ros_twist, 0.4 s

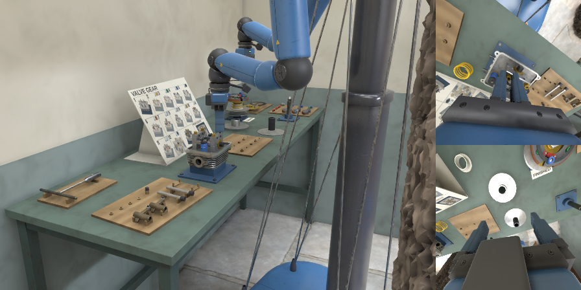R 562 -394 265, 0 0 -100, 0 -100 0, 94. L 310 144 158, 0 0 -100, -53 85 0, 14. Base. Camera -435 1143 484, 58 -76 -30, -80 -60 0

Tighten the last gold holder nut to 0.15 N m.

right_twist: {linear: {x: 0.000, y: 0.000, z: 0.000}, angular: {x: 0.00, y: 0.00, z: 0.00}}
right_gripper: {position: 0.094}
left_twist: {linear: {x: 0.001, y: 0.000, z: 0.001}, angular: {x: 0.00, y: 0.00, z: 2.19}}
left_gripper: {position: 0.014}
cmd_vel: {linear: {x: 0.000, y: 0.000}, angular: {z: 0.000}}
